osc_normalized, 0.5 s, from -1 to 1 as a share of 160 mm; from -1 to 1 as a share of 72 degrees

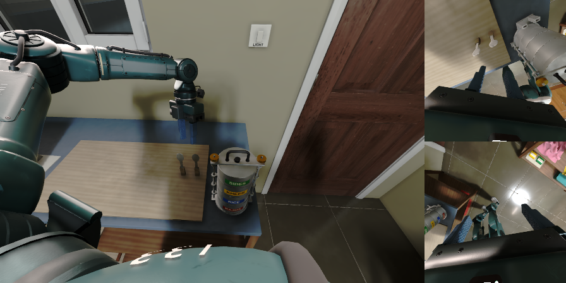R 281 -381 380, 0 1 -100, -48 -88 -1, 110. L 463 272 236, -27 -10 -96, -29 -94 18, 42. Base. Head 23 43. Camera 106 32 613, 67 29 -68, 39 -92 0

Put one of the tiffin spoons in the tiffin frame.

[0.000, 0.000, 0.000, 0.000, 0.000, 0.000, -1.00, -0.003, 0.152, -0.125, 0.073, 0.053, 0.268, 0.24, 0.000, 0.000, 0.000, 0.000, 0.000]
